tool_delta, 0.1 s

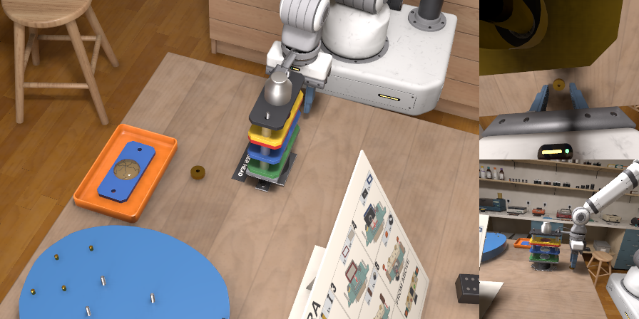R 121 974 965, 0 100 -1, -93 0 36, 40. Camera 1011, 1 76 64, 100 -2 0

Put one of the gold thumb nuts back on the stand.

R500501516500500500494
